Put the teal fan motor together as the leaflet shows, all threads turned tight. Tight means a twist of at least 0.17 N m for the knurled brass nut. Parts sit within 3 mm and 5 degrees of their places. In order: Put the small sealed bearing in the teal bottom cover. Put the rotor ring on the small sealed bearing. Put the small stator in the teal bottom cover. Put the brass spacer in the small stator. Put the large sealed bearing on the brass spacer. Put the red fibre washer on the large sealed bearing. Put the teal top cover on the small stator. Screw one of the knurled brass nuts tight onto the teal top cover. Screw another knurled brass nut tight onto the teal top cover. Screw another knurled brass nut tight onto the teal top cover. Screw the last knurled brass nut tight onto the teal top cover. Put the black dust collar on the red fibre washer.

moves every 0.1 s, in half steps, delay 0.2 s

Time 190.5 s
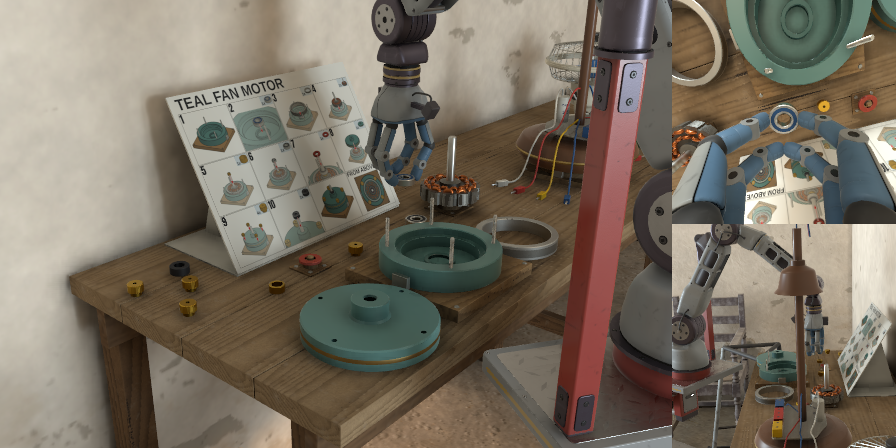C522 R525601543499600500416500445028t518478647i518522647m482506642r482493642e572488483

R540526400499498499500
R530544421
R518550454
R508542480
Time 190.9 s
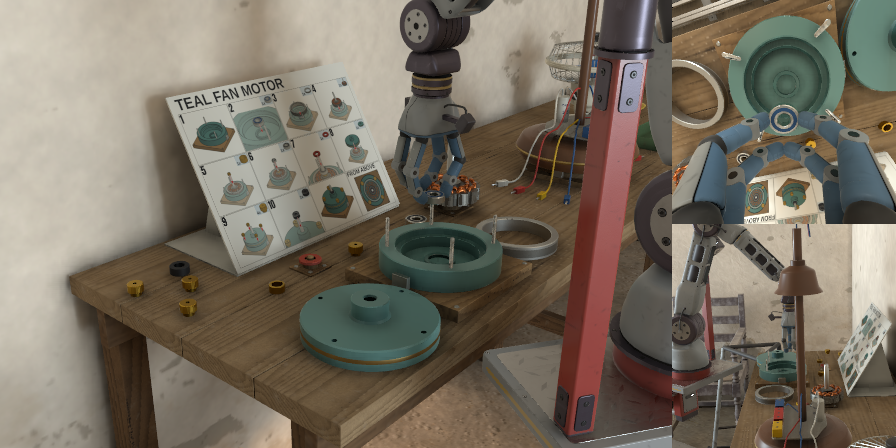C522 R534603521500600501417500444028t518478647i518522647m482506642r482493642e582480467

R501526496
hold
R500500500
hold
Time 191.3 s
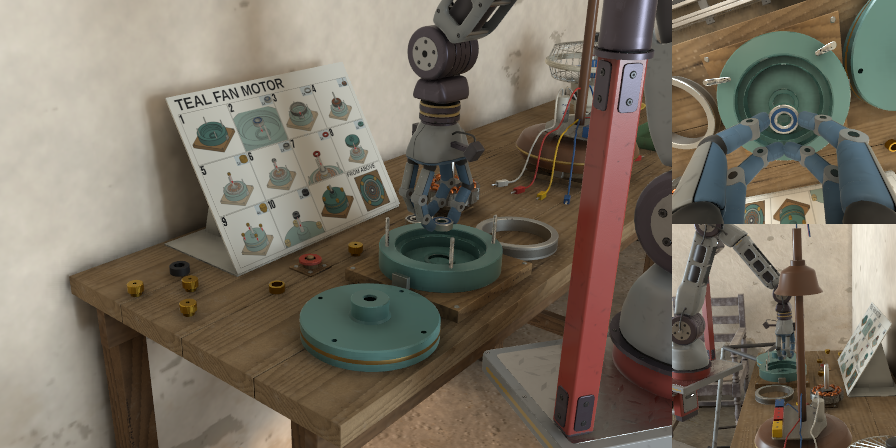C522 R536610517500600500417500444028t518478647i518522647m482506642r482493642e580480468

R500500500
R500506500
R500514500
R500528500
R499540501
R500546500
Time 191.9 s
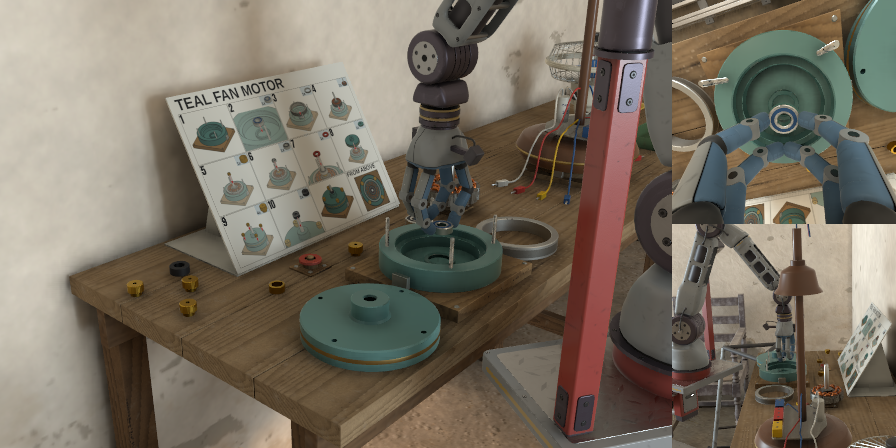C522 R536612517500600500417500444028t518478647i518522647m482506642r482493642e579480469

R500544500
R500532500500498500500
R500520500
R500510500
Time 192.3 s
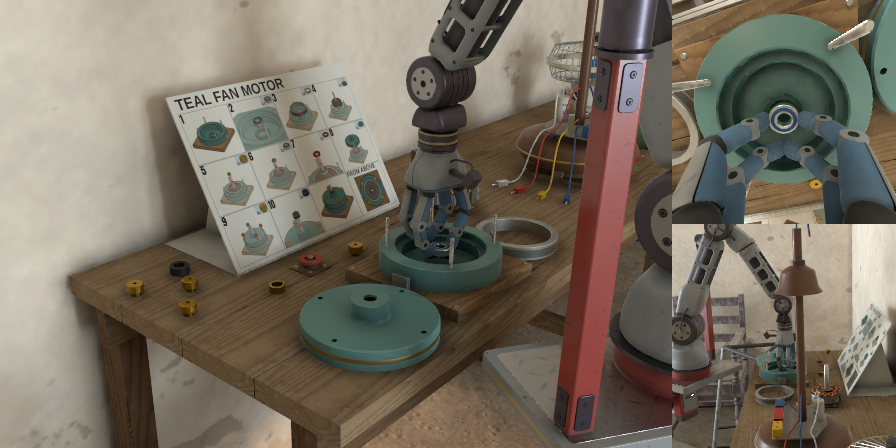C522 R536622517500600500418500443028t518478647i518522647m482506642r482493642e575483474

hold
hold
Rt500512496i500483494m500497498r500504498
R500502500t500504499i500494499m500499500r500501500
Rt500499500i500501500m500501500r500499500
